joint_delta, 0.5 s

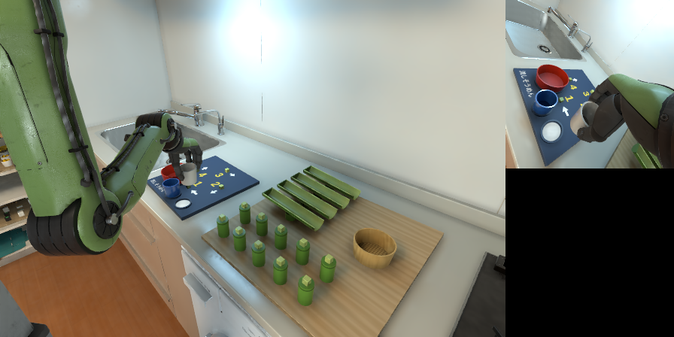R joints -18 7 121 -59 11, 406 -193 145, 13 0 -99, 99 -9 13, 45, tips 16 15 124, 20 75 125, 4 76 125, -13 69 122. Torso joints 924. Base. Camera -264 -505 532, 87 14 -48, 15 -99 -3

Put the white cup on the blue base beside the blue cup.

R505445400594405485t500518497i499489498m500493498r500500500 B500500500
